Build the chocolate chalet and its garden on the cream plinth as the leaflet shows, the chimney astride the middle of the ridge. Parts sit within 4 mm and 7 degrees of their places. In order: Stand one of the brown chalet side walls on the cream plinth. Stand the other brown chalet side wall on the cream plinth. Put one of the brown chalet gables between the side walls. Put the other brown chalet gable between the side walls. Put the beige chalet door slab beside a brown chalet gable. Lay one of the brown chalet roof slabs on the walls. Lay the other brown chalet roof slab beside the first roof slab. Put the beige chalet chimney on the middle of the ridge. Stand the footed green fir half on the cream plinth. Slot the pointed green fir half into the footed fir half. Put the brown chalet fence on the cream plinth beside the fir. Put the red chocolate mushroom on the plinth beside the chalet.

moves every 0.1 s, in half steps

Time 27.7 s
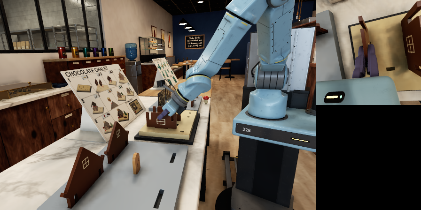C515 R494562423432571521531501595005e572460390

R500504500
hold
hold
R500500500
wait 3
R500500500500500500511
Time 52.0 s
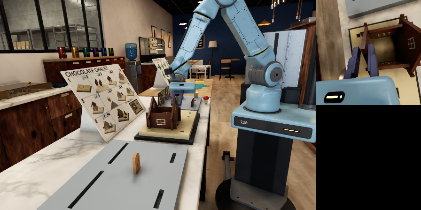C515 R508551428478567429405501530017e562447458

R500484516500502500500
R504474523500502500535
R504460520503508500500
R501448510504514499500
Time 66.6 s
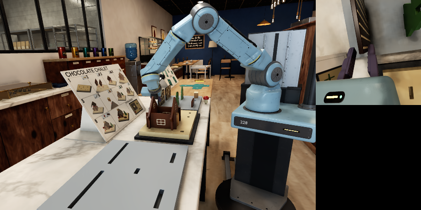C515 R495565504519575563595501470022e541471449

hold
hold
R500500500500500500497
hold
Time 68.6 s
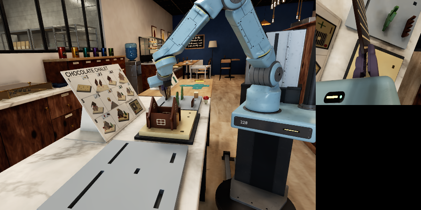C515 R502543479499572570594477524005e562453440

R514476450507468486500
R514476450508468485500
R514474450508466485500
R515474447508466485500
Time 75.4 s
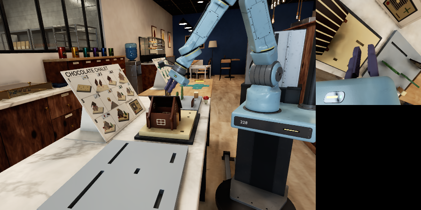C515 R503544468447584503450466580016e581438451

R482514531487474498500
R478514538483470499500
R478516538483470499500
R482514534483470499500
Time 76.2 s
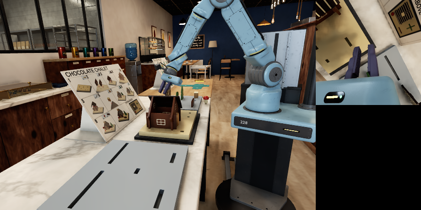C515 R497549481454582466423482562016e563446465

R497502503497496500500
R500500500
hold
hold
B498499500
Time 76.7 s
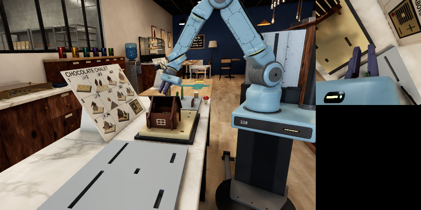C515 R496549481454582465423483561016e562446466

B491497500
B481493500
B471489500
B461486500
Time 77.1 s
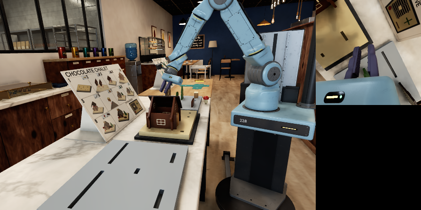C515 R499550488454582465423483561016e565446473

B453482500
B446479500
B441478500
B440478501
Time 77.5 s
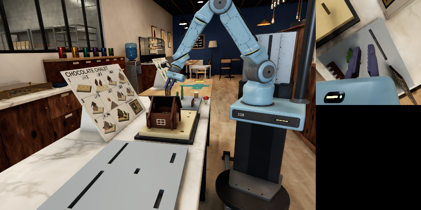C515 R506549512454582465423483561016e572446496

B438477501
B438477500
B441478500
B447480500
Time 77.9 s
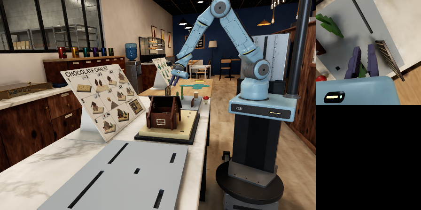C515 R515549539454582465423483561016e581446524

B454482500
B461485500
B469489500
B479492500
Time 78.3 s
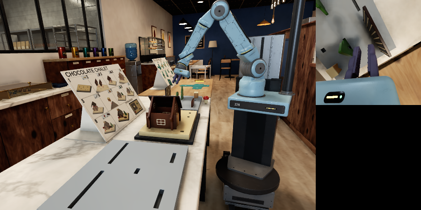C515 R521549557454581465423483561016e587446542

B490496500
hold
hold
hold
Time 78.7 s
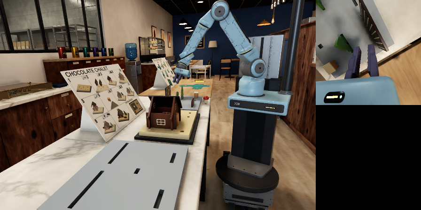C515 R522549559454582465423483561016e587446544

hold
R500500500500500500513
R497496505499496499500
R495492515496492498500
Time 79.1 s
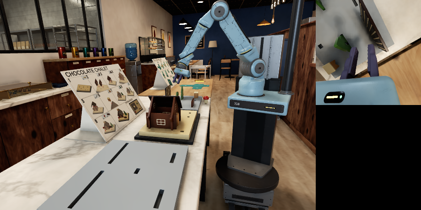C515 R521549560455582464422483560028e587447545

R488488529492488497500
R483486539490480495500
R482494546489476494500
R483508547486474493500
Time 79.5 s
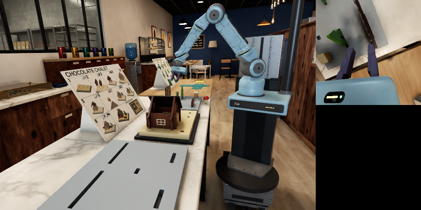C515 R518547568463580453414490550029e582450552

R486526544485474492500
R486538539486474493500
R487542525490480495500
R489538515492486497500
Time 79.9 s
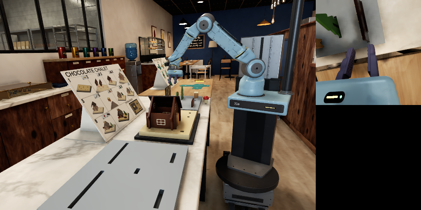C515 R515554576477577440406498534029e571461564

R493526504496492498500
R496516498499496499500
hold
hold
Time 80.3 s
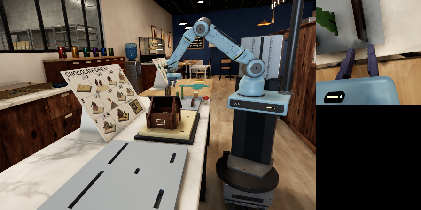C515 R514558576481576437405501530029e568465566

R500500500
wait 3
R498506494
R497512487
R496520480
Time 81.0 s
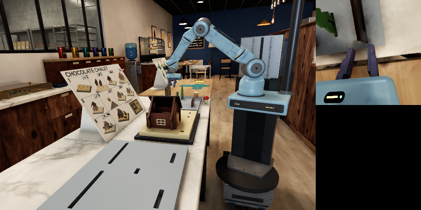C515 R514559575481576437405500530029e568466565

R497524476
R499524477
R503518482
R505512488
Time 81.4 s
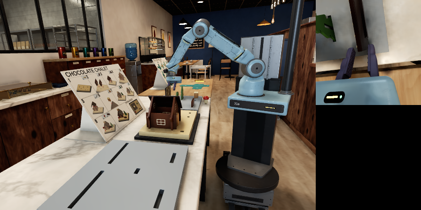C515 R514564570481576437405500530029e566467563

R505506493
hold
hold
R500500500500500500478
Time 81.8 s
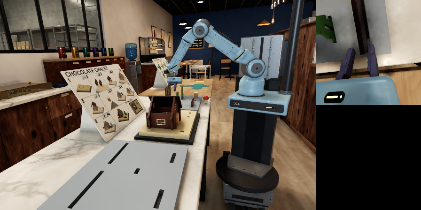C515 R514565569481576437405500530029e566467562

hold
hold
hold
hold
hold
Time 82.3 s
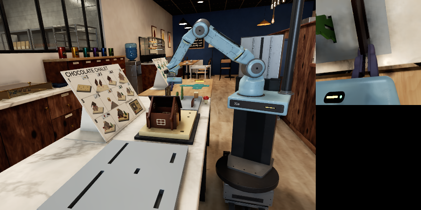C515 R514565569481576437405500530006e566467562

R500500500500500500497
hold
hold
hold
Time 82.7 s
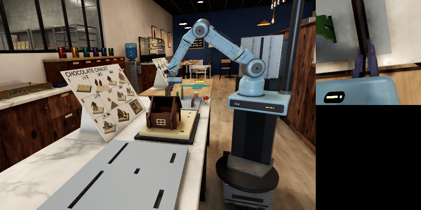C515 R514565569481576437405501530006e566467562

hold
R499496501
R500488500
R500472497
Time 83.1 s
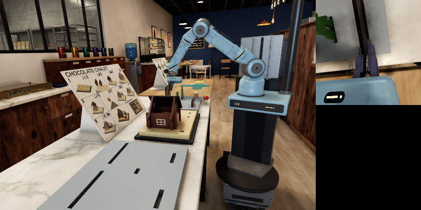C515 R514563569481576437405501530005e566467562

R499460490500502500500
R496454471497508497500
R493452447496514496500
R491456423495520494500
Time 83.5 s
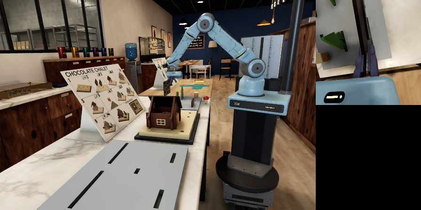C515 R513553561478575438407503537004e571460558

R490464410492524491500
R489468400492528491500
R488468399492528491500
R488468399492528491500
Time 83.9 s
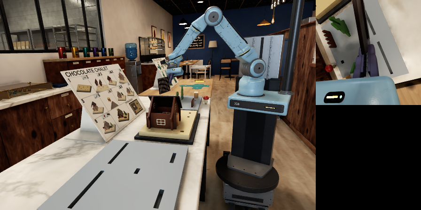C515 R511546539470574439418512555004e579453546

R488468399492528491500
R489468397491528492500
R488466396489528491500
R488468401489528491500
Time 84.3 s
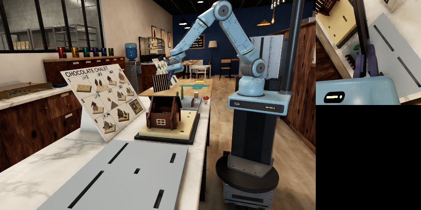C515 R508539517463572442433522571004e586448536

R486466400489528494500
R488468396489528494500
R488468399486528493500
R488466399486530493500
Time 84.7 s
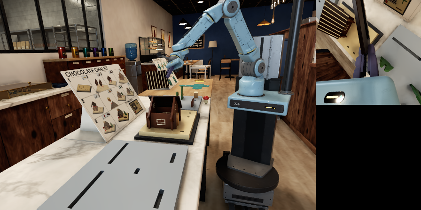C515 R505532494454570445451532581004e592446527

R488466399488530495500
R488468399486528496500
R486468400486528496500
R488466399486528496500
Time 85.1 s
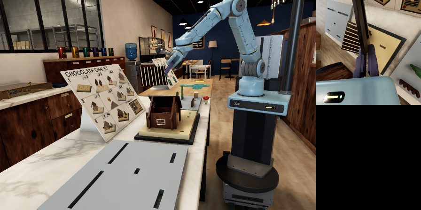C515 R502525472445567449472542586004e597447517

R488466399485528498500
R488470401483528499500
R489474403483528499500e525530422
R496488408483528499500
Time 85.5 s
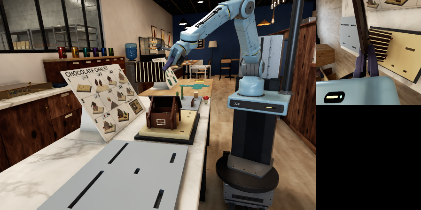C515 R500520451436562454491553584004e601452504

R507508408483528499500
R515534420484530500500
R523552424484528500500
R529564424484528500500e505542451
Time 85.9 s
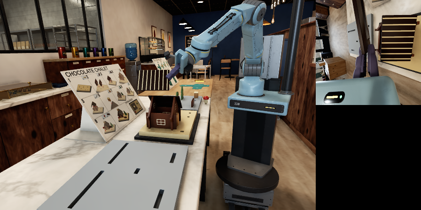C515 R504528433427557462510563577004e606461488

R529566430484528500500e494542460
R525560441487522501500e491538468
R518550454489516502500e495538470
R510536472493510501500
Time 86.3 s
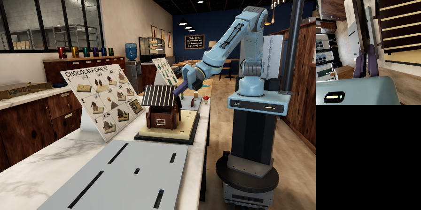C515 R509541422422554469521570568004e604469480

R507522486
R502508496
hold
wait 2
R499500501
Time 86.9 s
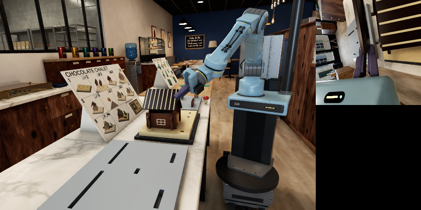C515 R510543421422554469521570568004e604471478

R500502500
R500506500
R501508499499500501500
R500508500
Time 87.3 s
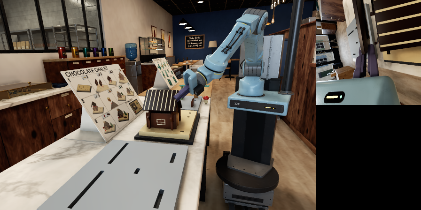C515 R510544421422554469521571567004e604472478

R500508500
R500508500
R501510499
R501510499
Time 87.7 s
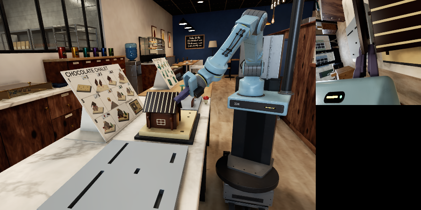C515 R510546421422553468521571567004e603473478

R501510499
R500508500
R500508500
R500510500
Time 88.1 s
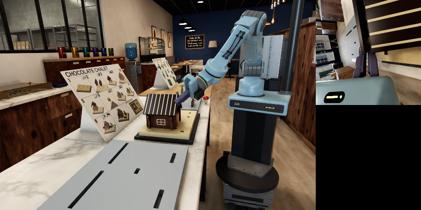C515 R510548421422553468521571567004e602474478

R500510500
R500508500
R500506500
R500504500
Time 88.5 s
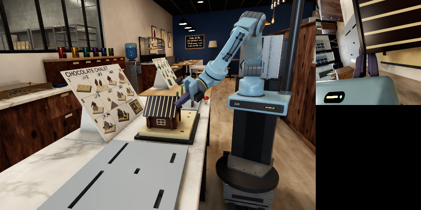C515 R510550421421553469521571567004e602475478

hold
R500502500500500500500
hold
hold
R499502499500500500510
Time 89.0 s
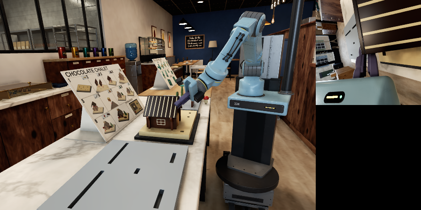C515 R510551421421553469521571567004e601475478

hold
hold
R500498500
hold
hold
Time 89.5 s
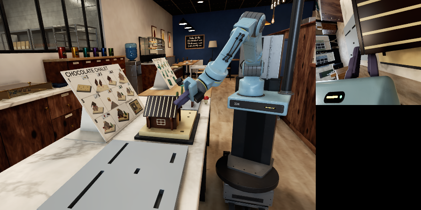C515 R510551421421553469521571567016e601475478

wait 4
R503500500
R508500501
R523498501501500499500
R535494506502498496537
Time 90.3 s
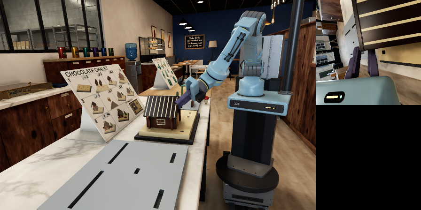C515 R512551421421553469521571567016e603474478

R548486521505496493500
R555478542509494489500
R558470563514488485500
R555466580517484480500
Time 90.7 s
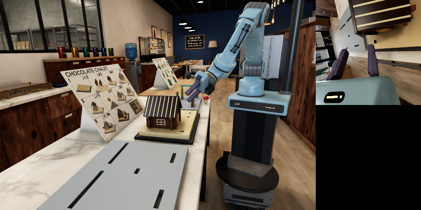C515 R524546429427561468522565573051e609462485

R551464588520482480500
R553466587518480481500e570448529
R548470594519478483500e559452536
R543478598519478483500e535454549
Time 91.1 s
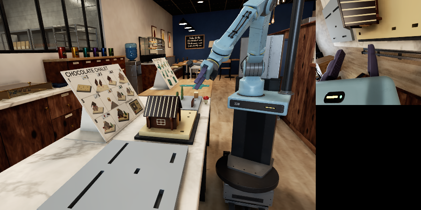C515 R535538447441574467518551584053e621449494

R536492604519476486500e509454567
R529504605519472488500e487460579
R518516605517470493500e471468582
R514520597514470495500e465474579
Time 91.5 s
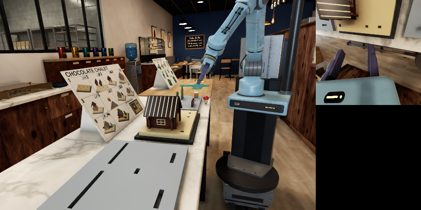C515 R541538470454583468504538592053e619440511

R511520591513472497500e467480574
R510518584511472501500e472486568
R510518581510472502500
R509518580508472503500
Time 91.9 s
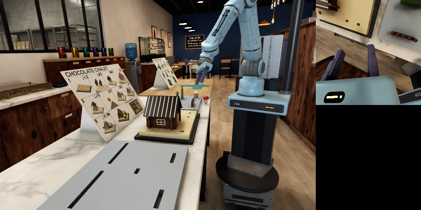C515 R544542489461586466484530594053e613436526

R508518578507472505500
R508518581505470506500
R506520585505466509500
R503520588504464510500
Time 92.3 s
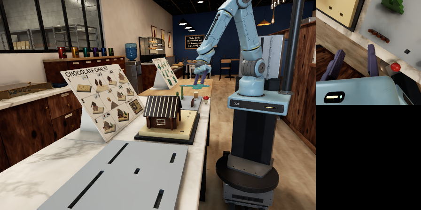C515 R545546506465585461461524589053e610436535

R500518588504464510500
R500518585503464513500
R503518582502464514500
R508518581501464513500
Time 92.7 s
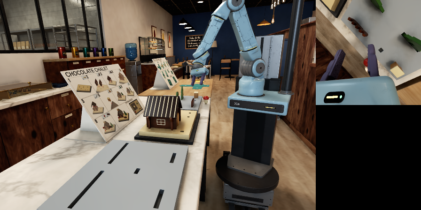C515 R546550525469583453436518575053e604437542

R510516581501464513500e465514545
R512516580499466514500
R515516577498466515500
R517516573499466514500
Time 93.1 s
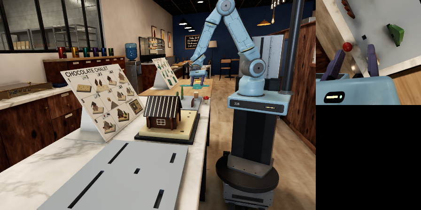C515 R549553543473579445417510555053e596441552

R517516570499466514500
R513518560498470513500
R510520545498476510500
R506518524500484506500
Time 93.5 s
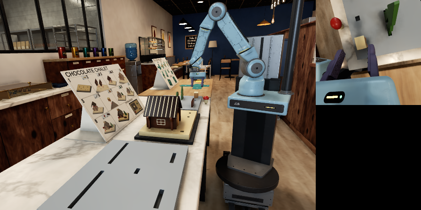C515 R552557556479576438406502534053e589446560

R501514507500492503500
R500510500
hold
R500502500500500500500
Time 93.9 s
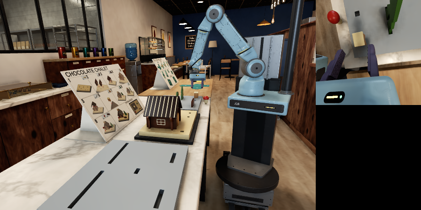C515 R552559557480576437405501531053e586447562

hold
hold
R500506494
R498514489
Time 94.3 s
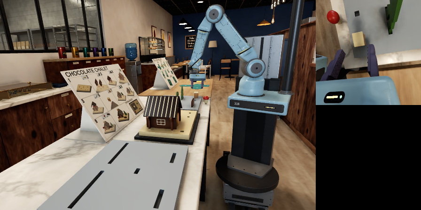C515 R552560556480575437405501531053e586448562

R496524480
R496530474501500501500
R497532473
R499528474
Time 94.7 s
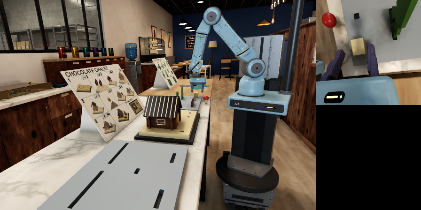C515 R551566551480576438405500531053e581451560

R501522480
R504516483
R506510489
R505504493
